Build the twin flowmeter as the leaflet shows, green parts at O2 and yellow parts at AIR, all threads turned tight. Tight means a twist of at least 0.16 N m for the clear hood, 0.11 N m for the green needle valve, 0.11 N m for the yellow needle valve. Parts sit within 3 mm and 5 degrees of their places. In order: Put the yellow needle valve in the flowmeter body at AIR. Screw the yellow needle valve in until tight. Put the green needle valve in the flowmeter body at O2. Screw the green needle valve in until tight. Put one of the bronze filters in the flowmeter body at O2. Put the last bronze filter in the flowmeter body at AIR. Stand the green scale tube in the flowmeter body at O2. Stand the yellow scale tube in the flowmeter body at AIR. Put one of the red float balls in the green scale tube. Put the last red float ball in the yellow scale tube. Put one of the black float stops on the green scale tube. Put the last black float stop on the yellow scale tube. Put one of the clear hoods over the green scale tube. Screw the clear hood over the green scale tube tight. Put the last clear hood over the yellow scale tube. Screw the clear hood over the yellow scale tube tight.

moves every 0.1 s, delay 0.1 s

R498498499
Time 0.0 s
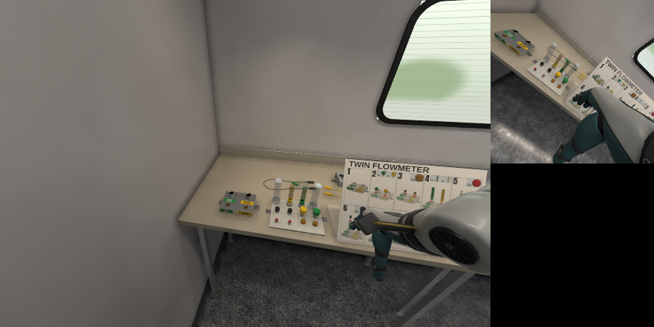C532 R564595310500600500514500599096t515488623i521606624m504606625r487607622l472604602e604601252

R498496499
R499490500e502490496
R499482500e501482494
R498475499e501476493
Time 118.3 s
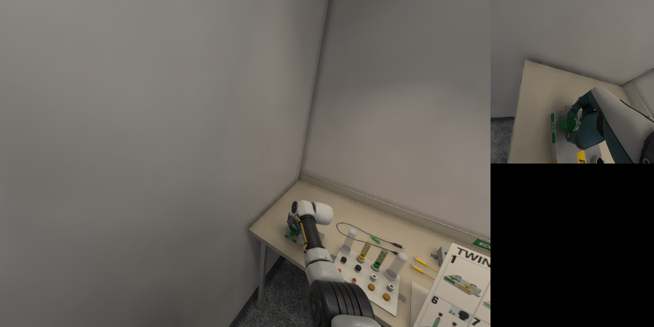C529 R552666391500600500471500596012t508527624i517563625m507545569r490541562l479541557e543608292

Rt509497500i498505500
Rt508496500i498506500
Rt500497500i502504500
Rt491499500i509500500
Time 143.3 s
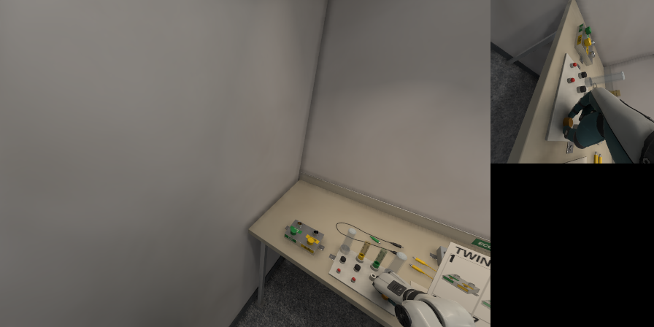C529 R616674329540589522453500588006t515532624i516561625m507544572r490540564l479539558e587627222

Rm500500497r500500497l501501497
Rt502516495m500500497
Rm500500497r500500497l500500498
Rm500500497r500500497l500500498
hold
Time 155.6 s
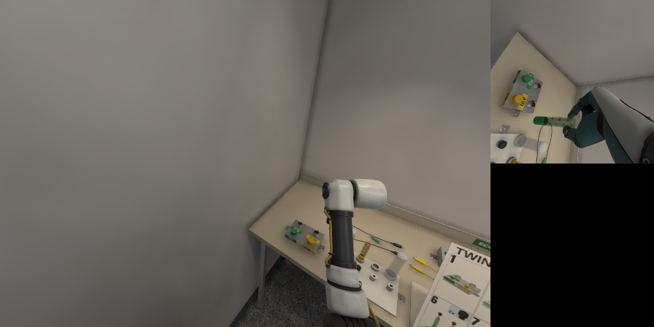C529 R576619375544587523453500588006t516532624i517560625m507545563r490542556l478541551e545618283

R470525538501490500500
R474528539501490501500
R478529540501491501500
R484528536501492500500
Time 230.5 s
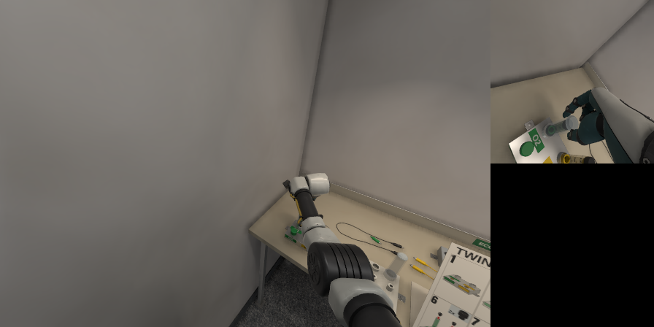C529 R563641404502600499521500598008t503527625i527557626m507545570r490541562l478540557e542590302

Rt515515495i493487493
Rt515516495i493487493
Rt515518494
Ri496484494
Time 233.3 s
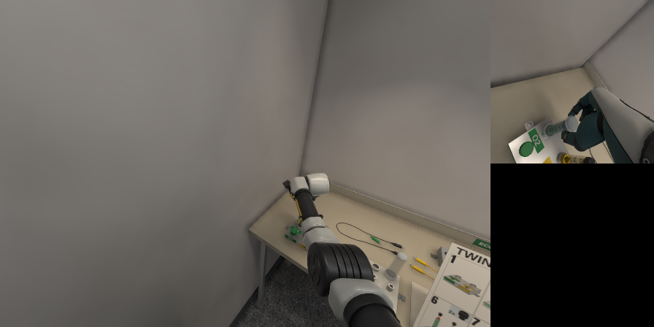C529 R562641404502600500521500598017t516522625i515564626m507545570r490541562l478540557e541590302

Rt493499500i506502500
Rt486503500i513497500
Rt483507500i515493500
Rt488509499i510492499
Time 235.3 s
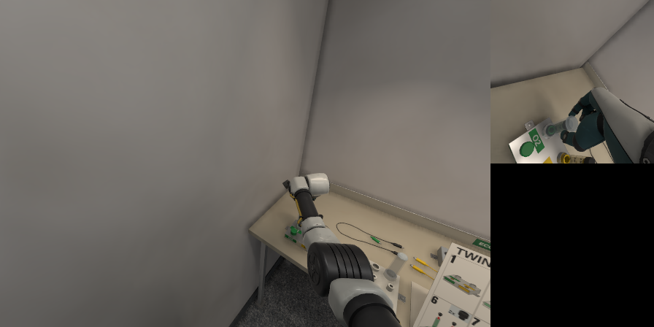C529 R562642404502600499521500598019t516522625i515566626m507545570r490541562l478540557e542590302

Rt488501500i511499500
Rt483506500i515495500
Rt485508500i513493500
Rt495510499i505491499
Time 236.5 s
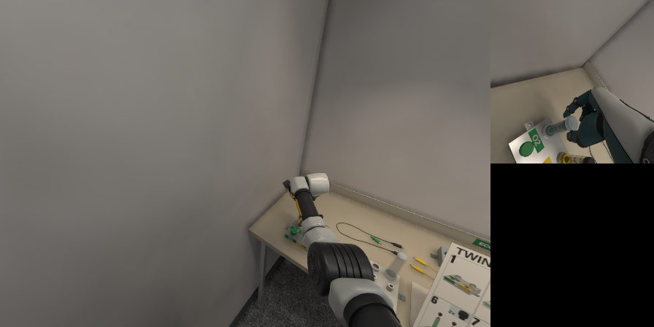C529 R563641404502600499521500598010t505526625i525558626m507545570r490541562l478540557e542590302

Rt515518495i494486494
Ri495485494
Rt512520494
Rt505501500i496502500
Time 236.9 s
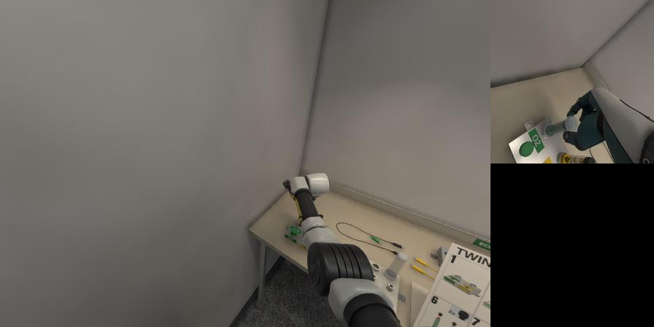C529 R563642404502600499521500598014t514524625i516562626m507545570r490541562l478540557e542590302

Rt503498499i499504500
Rt502496500i499505500
Rt499497500i502503500
Rt491499500i508501500
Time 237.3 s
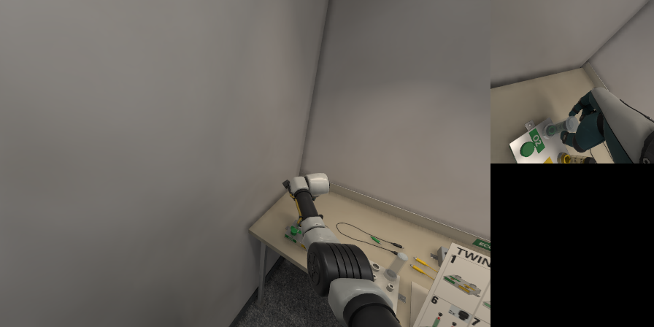C529 R562641404502600499521500598020t516521625i515566626m507545570r490541562l478540557e542590302

Rt485504500i514496500
Rt484508500i515493500
Rt491510500i509492500
Rt501512499i500489498
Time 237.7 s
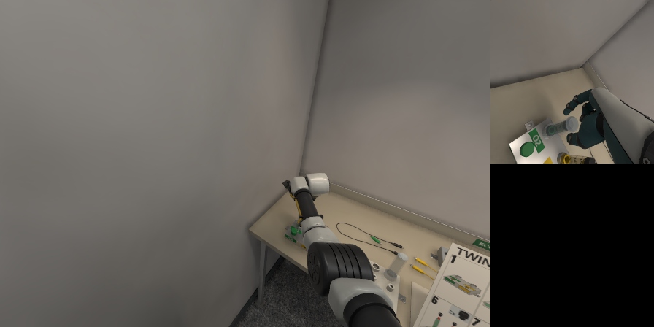C529 R563641404502600499521500598011t499527625i532560626m507545570r490541562l478540557e542590302

Rt510515498i492485495
Rt513518498i490483494
Rt515512499i493488496
Ri493489495
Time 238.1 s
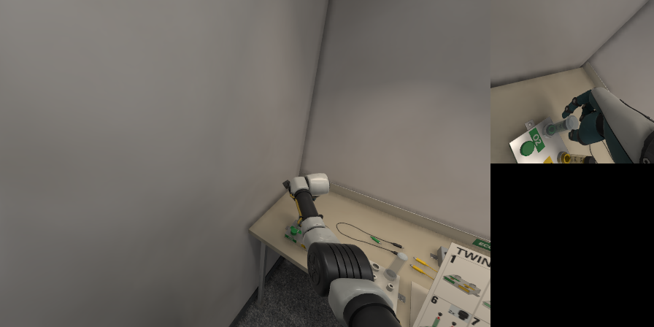C529 R563641404502600499521500598005t501529625i529554625m507545570r490541562l478540557e542590302

Rt515513497
Rt515514496i492488493
Rt515516495i492488493
Rt515517495i493487494
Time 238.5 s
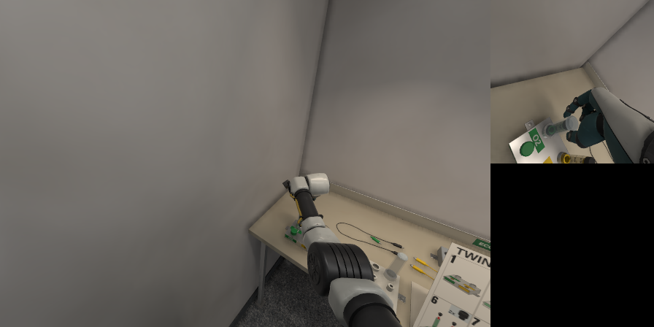C529 R563642404502600499521500598012t506525625i524558625m507545570r490541562l478540557e542590302

Rt514519495i495486494
Rt512520494
hold
Rt502500499i498503500
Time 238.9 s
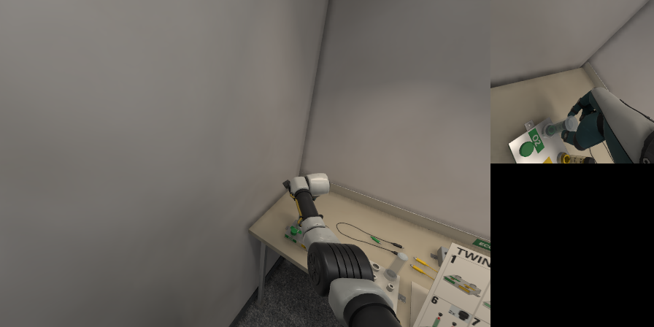C529 R563642404502600499521500598014t516524625i516562625m507545570r490541562l478540557e542590302

Rt501496499i498505500
Rt499496500i499505500
Rt494498500i505503500
Rt487502500i512499500
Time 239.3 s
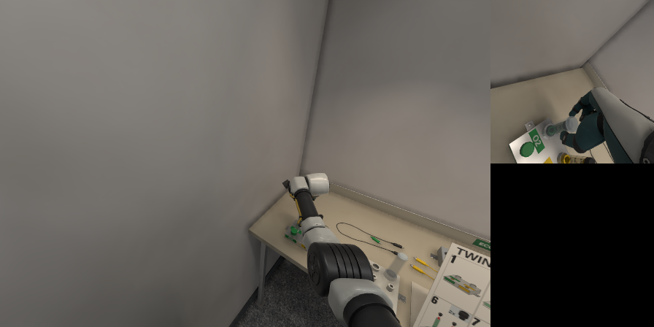C529 R562641404502600499521500598021t515520625i516567626m507545570r490541562l478540557e542590302

Rt484507500i516494500
Rt487509500i511492500
Rt496511500i503490499
Rt507514499i495486497
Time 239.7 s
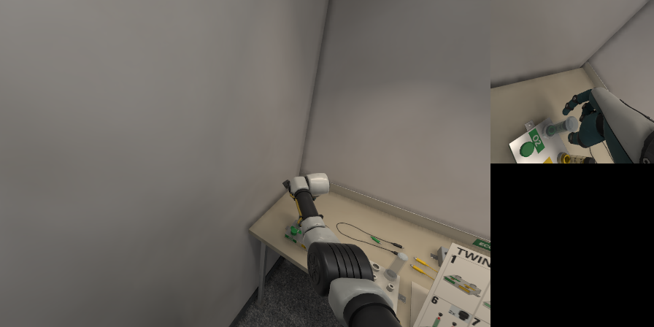C529 R563641404502600499521500598009t498528625i531559626m507545570r490541562l478540557e542590302

Rt513517498i491483495
Rt516512499i493488496
Ri493489495
Rt515512498i493489494
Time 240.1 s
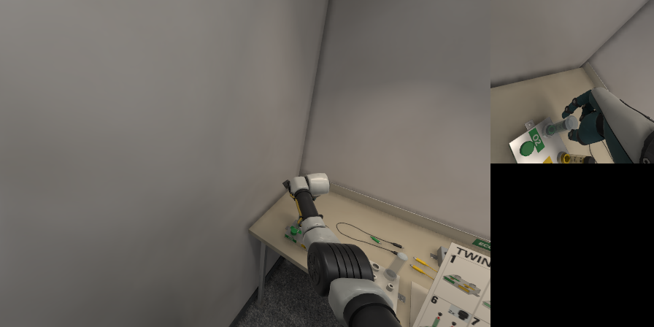C529 R563641404502600499521500598007t503528625i529555626m507545570r490541562l478540557e542590302

Rt514514497i492488494
Rt515515496i492488494
Rt515517495
Rt515518495i495486494
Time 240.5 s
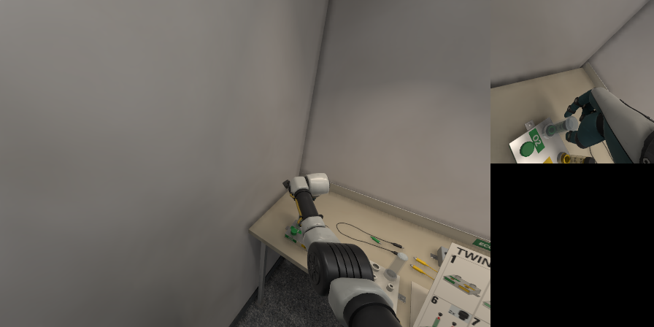C529 R563641404502600499521500598012t508525625i522559626m507545570r490541562l478540557e542590302

Rt513520494i496485494
hold
Rt504501499i496502500
Rt501498499i498505500
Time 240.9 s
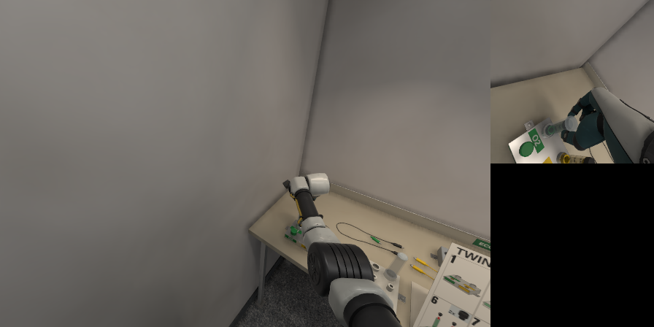C529 R563642404502600499521500598015t516524625i516562626m507545570r490541562l478540557e542590302

Rt501496500i499505500
Rt497498500i503503500
Rt490500500i510500500
Rt484505500i515496500
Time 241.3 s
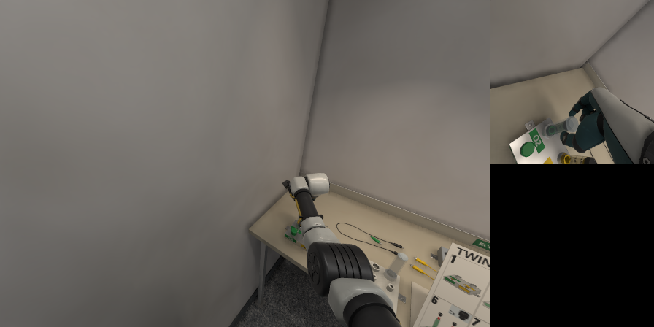C529 R562641404502600499521500598020t512521625i519566626m507545570r490541562l478540557e542590302

Rt485508500i514493500
Rt492510500i506492499
Rt503513499i498488497
Rt511516498i491484495
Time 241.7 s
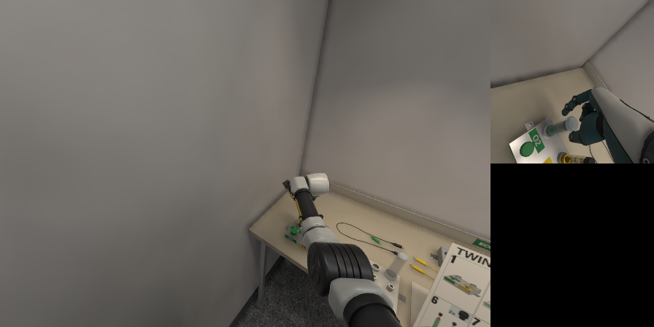C529 R563641404502600499521500598007t499529625i531557625m507545570r490541562l478540557e542590302

Rt513517498i491484495
Rt515511499i493488496
Rt515512498
Rt516513497i493489494
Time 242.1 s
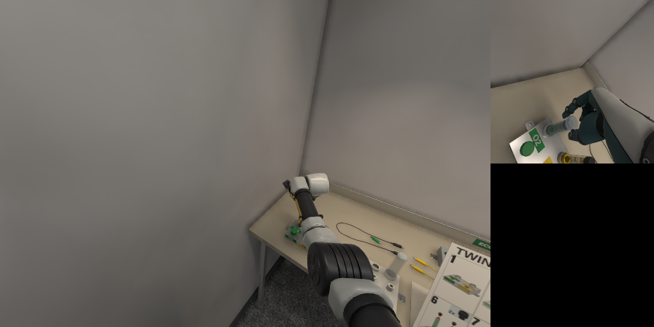C529 R563641404502600500521500598007t503528625i528555626m507545570r490541562l478540557e542590302

Rt515515496
Rt515516495i492488493
Rt514518495
Rt513519495i494485494
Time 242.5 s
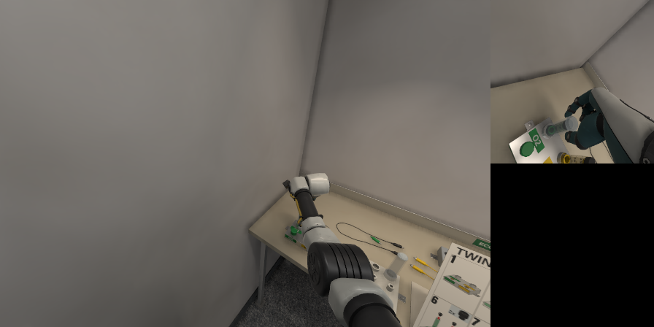C529 R563642404502600499521500598013t510524625i521560625m507545570r490541562l478540557e542590302

Rt511520494i497484494
hold
Rt502499499i500503500
Rt500496499i499506500
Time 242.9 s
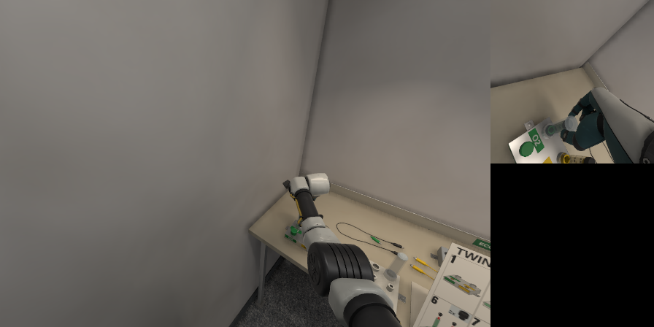C529 R563642404502600499521500598015t517524625i515562626m507545570r490541562l478540557e542590302

Rt498496500i500505500
Rt492499500i506502500
Rt486503500i514497500
Rt483508500i516493500
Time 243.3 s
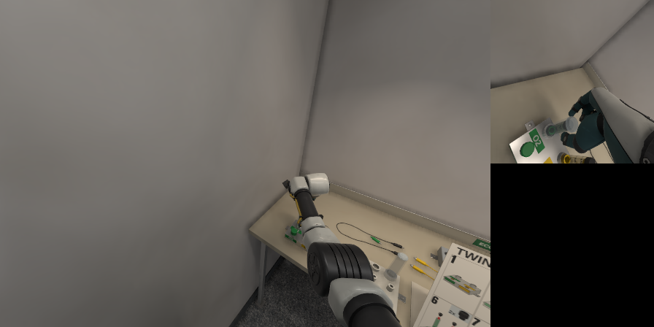C529 R563641404502600499521500598019t509521625i522566626m507545570r490541562l478540557e542590302

Rt489509500i510492500
Rt499511500i501490499
Rt509515499i493486496
Rt514517498i491483494
